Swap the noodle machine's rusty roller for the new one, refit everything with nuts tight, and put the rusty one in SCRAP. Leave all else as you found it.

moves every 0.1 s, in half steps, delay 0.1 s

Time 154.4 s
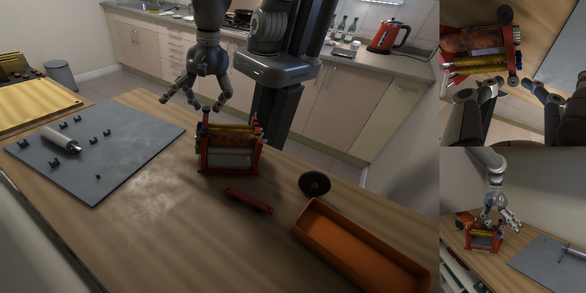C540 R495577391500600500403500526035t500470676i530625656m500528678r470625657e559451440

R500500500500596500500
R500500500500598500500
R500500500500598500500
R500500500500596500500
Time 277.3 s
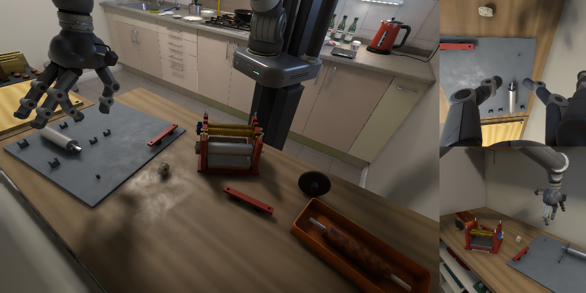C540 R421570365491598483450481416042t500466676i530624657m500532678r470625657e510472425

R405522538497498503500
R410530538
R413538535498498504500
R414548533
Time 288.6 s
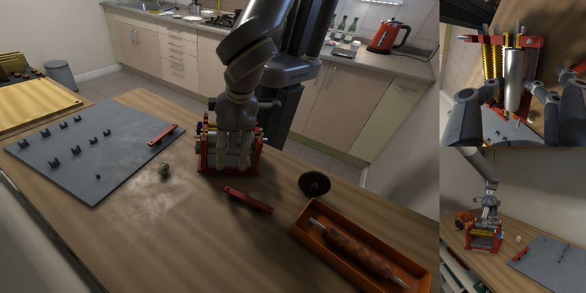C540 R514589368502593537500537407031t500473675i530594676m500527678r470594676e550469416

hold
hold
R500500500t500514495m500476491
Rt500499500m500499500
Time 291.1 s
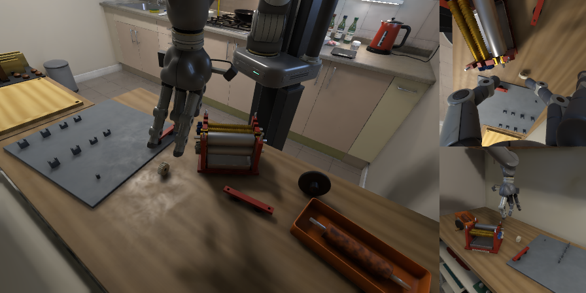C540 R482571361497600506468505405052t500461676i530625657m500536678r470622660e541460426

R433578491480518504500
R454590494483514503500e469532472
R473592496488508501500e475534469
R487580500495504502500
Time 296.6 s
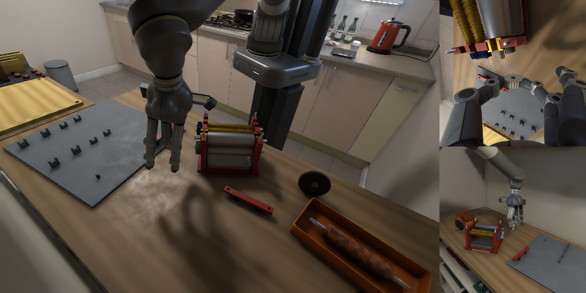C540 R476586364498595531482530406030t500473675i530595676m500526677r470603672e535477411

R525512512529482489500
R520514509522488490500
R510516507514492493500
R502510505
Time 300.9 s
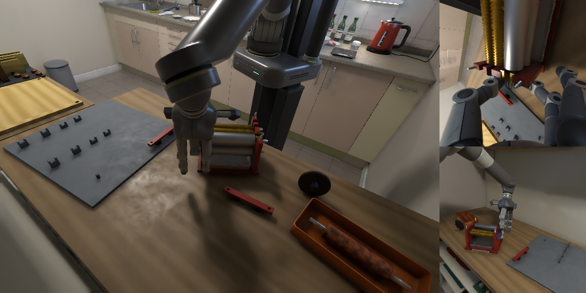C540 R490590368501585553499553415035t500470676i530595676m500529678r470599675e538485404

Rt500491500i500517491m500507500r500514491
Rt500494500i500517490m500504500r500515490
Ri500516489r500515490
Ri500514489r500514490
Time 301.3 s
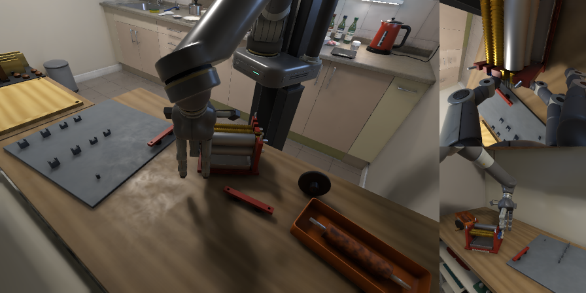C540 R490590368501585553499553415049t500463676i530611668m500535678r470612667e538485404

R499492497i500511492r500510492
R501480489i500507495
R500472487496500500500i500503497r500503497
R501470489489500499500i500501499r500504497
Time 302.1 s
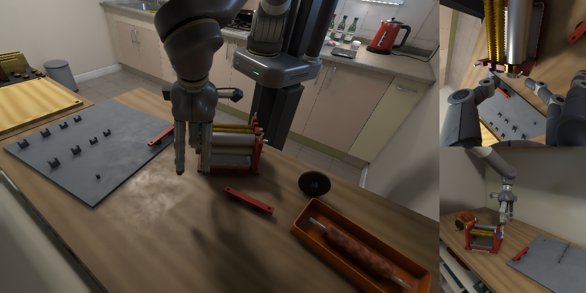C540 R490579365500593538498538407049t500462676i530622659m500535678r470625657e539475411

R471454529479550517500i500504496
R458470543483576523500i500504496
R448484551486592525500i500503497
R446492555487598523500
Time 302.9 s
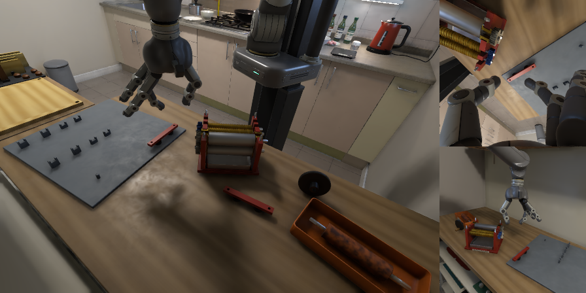C540 R470571383499599512404502472049t500462676i530621660m500535678r470625657e544460426

R451550550486590511500
R458574543488578508500i500503497
R470588528491558505500
R481588518494534504500e482540459
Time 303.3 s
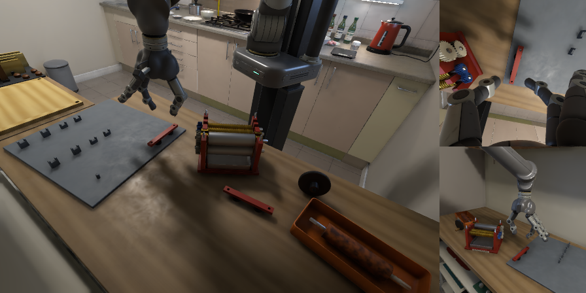C540 R460584393498600504407496537049t500462676i530620661m500535678r470625657e542464422

R491576509497516503500i500503497
R498556504
R502534501497500501500i500503497
Ri500503497
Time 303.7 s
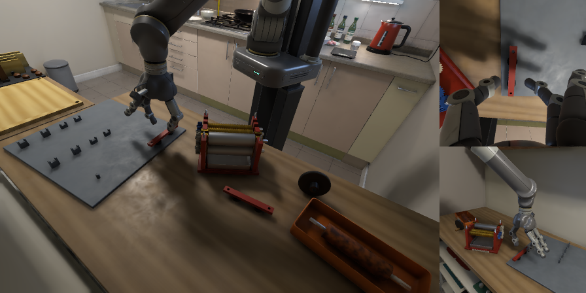C540 R458599395497600502412496548049t500462676i530619662m500535678r470625657e538472414

Ri500506494
hold
hold
hold
R500500500
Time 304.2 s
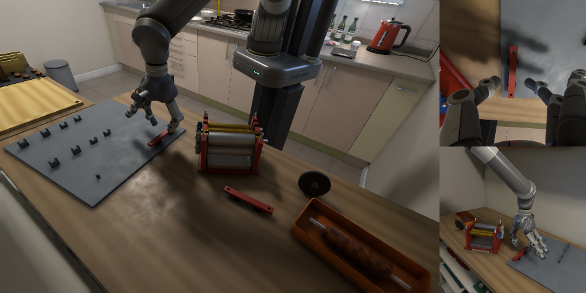C540 R458600395497600501412496548049t500462676i530619662m500535678r470625657e537472414

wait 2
R500512500t500505500m500495500
R501524503
R499528502502502501500
R499526502t500506499i500505496m500490498r500498502
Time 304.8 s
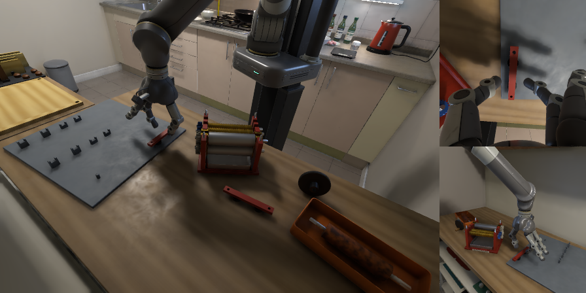C540 R458603395497600501412496548043t500465676i530619662m500532678r470625657e536473413

R502524501t500501500i500506495m500499500r500501500
R500520500i500503497
Ri500503497
R500502500i500502498
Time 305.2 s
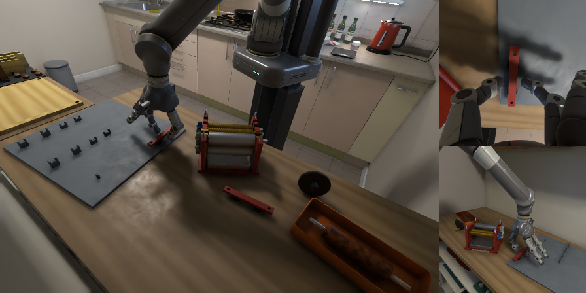C540 R458608395496600502413496549036t500468675i530623659m500528678r470625657e535476411

hold
hold
Rt500503500m500496500
Rt500504500r500500499
Rm500496500
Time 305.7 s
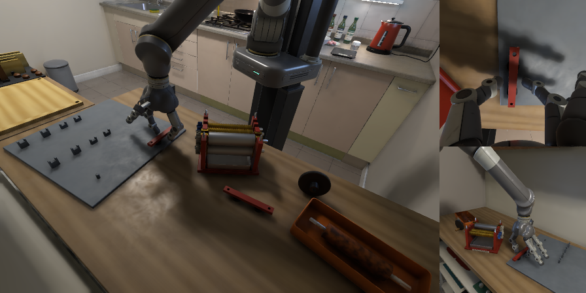C540 R458608395496600502413496549036t500469675i530625657m500528678r470624657e535476411

Rt500504500m500496500
Rt500504500m500496500
Rt500504500m500496500
Rt500504500m500496500
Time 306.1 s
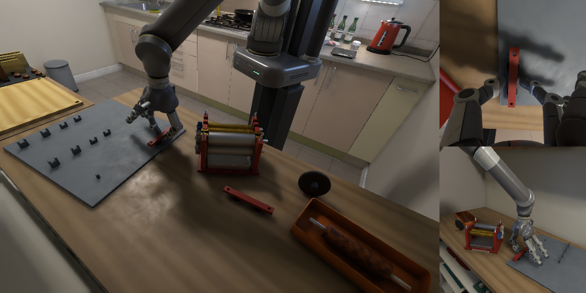C540 R458608395496600502413496549026t500473675i530625657m500523678r470619662e535476411

Rt500504500m500496500
Rt500504500m500496500
Rt500504500m500496500
Rt500504500m500496500
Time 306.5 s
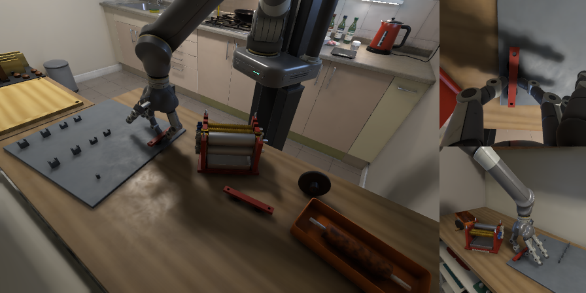C540 R458608395496600502413496549017t500478675i530625657m500519678r470619662e535476411

Rt500504500m500495500
Rt500503499i500499500m500493498r500505496
Rt500514494i500494505m500477489r500502498
Rt500524488i500493506m500464479r500498502
Rt500527487i500492506m500460476r500493505
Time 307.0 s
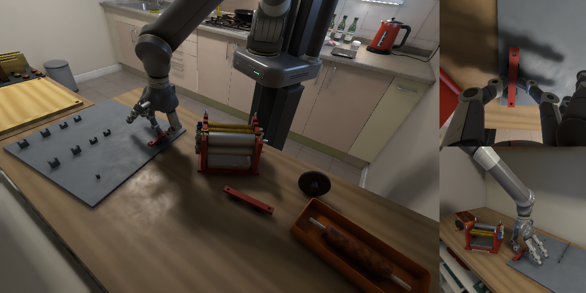C540 R458608395496600502413496549012t500480675i530623658m500516678r470620661e535476411

Rt500527487i500492506r500493505
Ri500492506r500493505
Ri500492505r500492505
R500500500i500492505r500492505
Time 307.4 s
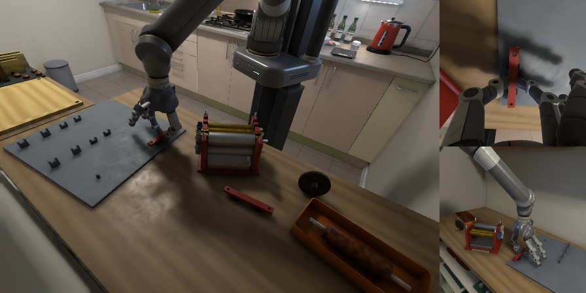C540 R458609395496600502413496549010t500482675i530613666m500515677r470612667e535476411

Ri500492505r500493504
R500496500i500492505r500493504
R500484500i500492504r500494503
R500466500i500493504r500495503
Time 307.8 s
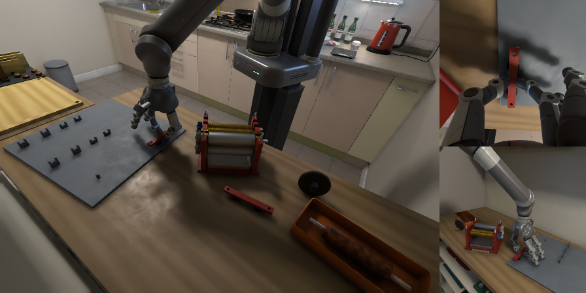C540 R458608395496600502413496549010t500482675i530603672m500515677r470603672e535476411

R499444502i500494503r500496502
R502426501
R508410497500496500500e531460534
R515404491501494498500e535458538
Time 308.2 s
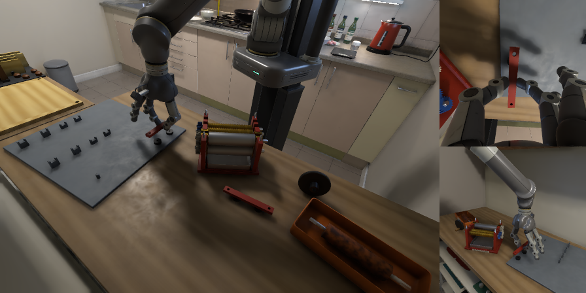C540 R458597395496600502413496549010t500482675i530596676m500515677r470598675e538470416

R529406485501490498500i500499500r500498500e537458544
R541412477500484500500e541458545
R561432468500474500500
R577454461501468498500
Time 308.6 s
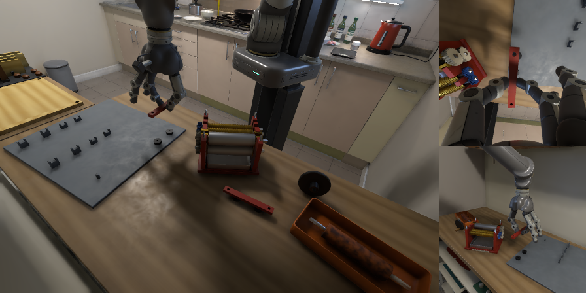C540 R464576392496600501409496542010t500482675i530594676m500515677r470595676e547460425

R586478456501466498500
R587496454501466498500
R584508457502468501500
R575516462500470500500
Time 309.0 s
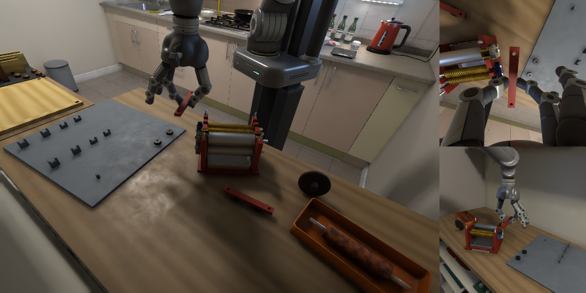C540 R482570383496600500402496517010t500482675i530594676m500515677r470595676e556454434

R551522475501480498500
R526524488501490498500
R509516495
R503504499498498499500
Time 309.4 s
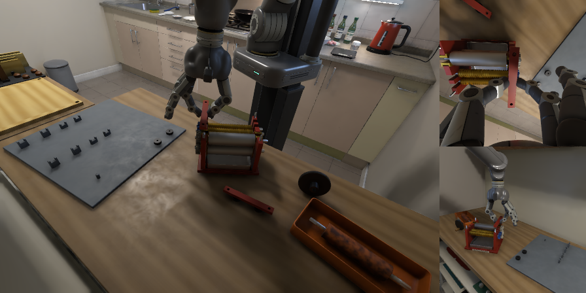C540 R494575377496600501400496501010t500482675i530594676m500515677r470595676e560455434

hold
hold
hold
hold
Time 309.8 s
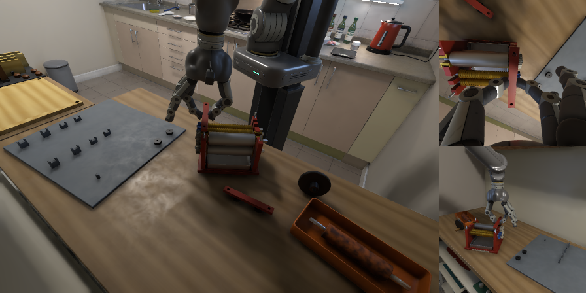C540 R495576377496600500400496500010t500482675i530594676m500515677r470595676e560455434

hold
R500504500501502503500
R500508500500502504500
R502510501
R499508502499500502500e510506493
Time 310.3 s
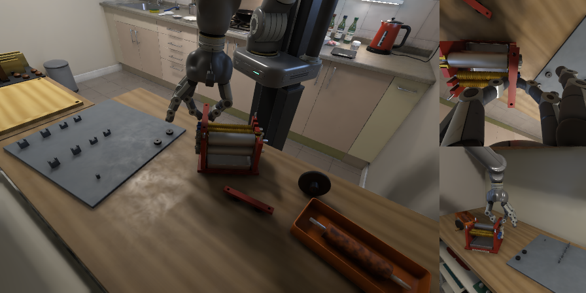C540 R495577377494600500400494501010t500482675i530594676m500515677r470595676e560455433

R499508502e508506493
R502508501
hold
hold
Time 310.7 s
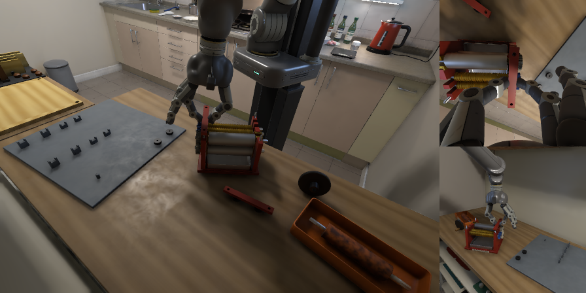C540 R495579377493600500400493501010t500482675i530594676m500515677r470595676e562456432

hold
R500508500
R500516500
R500518500
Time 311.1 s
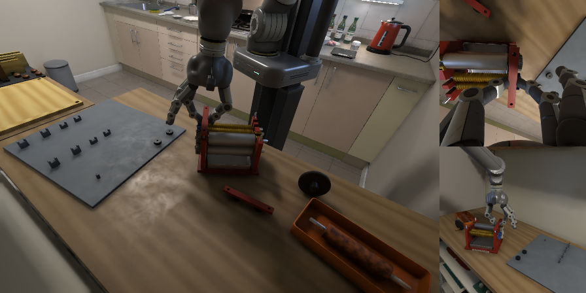C540 R495580377493600500400493501010t500482675i530594676m500515677r470595676e561456431

R499516502
R499508502
hold
hold
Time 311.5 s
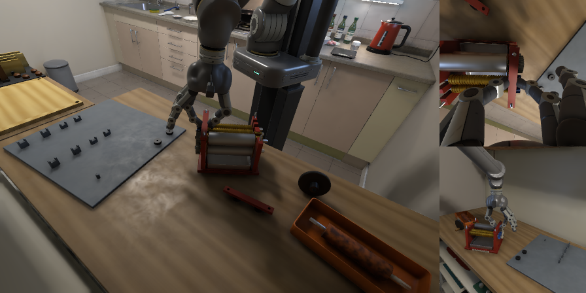C540 R494583377493600500400493501010t500482675i530594676m500515677r470595676e561458430

R500500500t500520491m500469484r500499501
Rt500507498m500489496r500499500
R500500500t500499500m500501500r500500499
Rt500498500m500502500r500501500
Rt500497500m500502500r500501500
Rt500496500m500503500
Rt500491500i500514493m500508500r500514493
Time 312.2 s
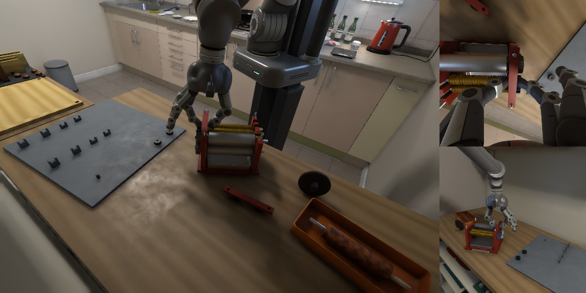C540 R495583377493600500400493501016t500479675i530594676m500519678r470596676e561458430

Rt500493500i500520489r500520489
R500500500i500522486m500505500r500519488
Ri500516489r500514490
R500496500t500499501i500511491r500511491
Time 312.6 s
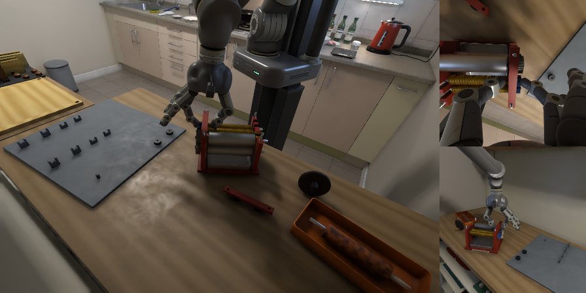C540 R495583377493600500400493501030t500472675i530615665m500526678r470615665e561458430

R500482500t500500501i500507494
R501466498
R505452494502494501500r500502498
R513448482502486501500
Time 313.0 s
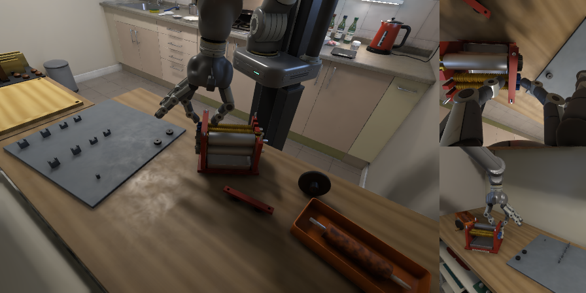C540 R495578376493600500400493500031t500472676i530623658m500526678r470624658e561456432

R532462453501468498500i500501499
R549478428502450496500
R557490414503442497500
R560496413501440498500e507522470
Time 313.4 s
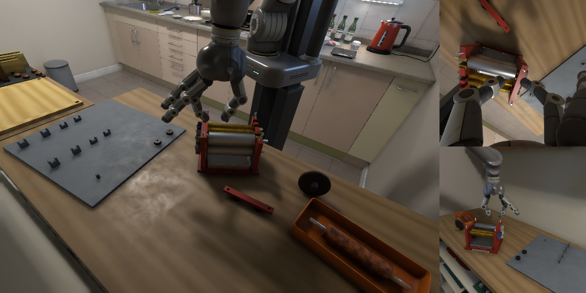C540 R503570364495600499404495471031t500472676i530624657m500526678r470624657e561455434

R561504416499440497500e506524468
R560512417499442497500
R555530419498446499500
R551550427498450499500
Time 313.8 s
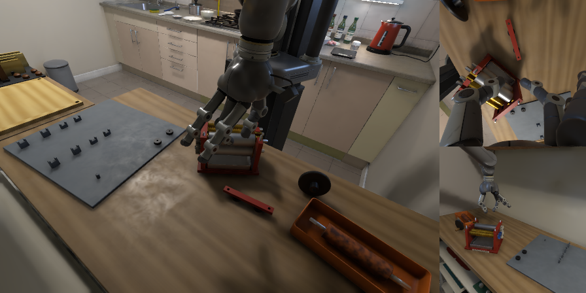C540 R517572345497600498427496432031t500472676i530625657m500526678r470624657e562460427

R540572441498460499500
R528588458498470499500
R516592474498482499500
R508588486498492499500
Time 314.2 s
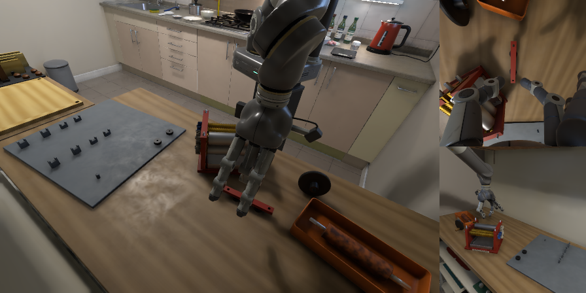C540 R525589333498600498450497414031t500472676i530625657m500526678r470624657e562470415

R504568495e503530475
R500546500e503520484
R498522504e500508496
R497508503498500499500
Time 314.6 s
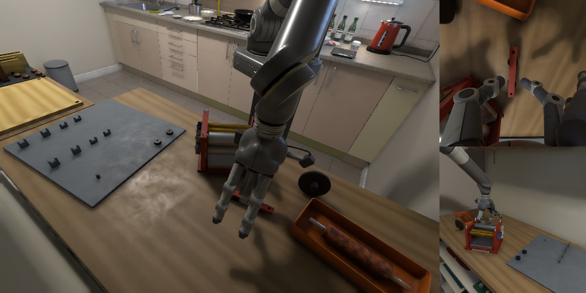C540 R526602332498600497452497413031t500472676i530625657m500526678r470624657e562478409

hold
hold
hold
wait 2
R500510500
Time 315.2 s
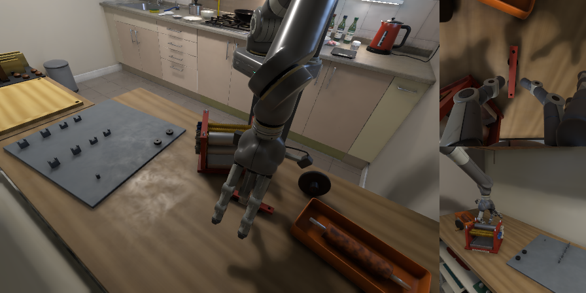C540 R526602332498600497452496413031t500472676i530625657m500526678r470624657e561478409

R500522500
R500528500
R500528500
R499524502
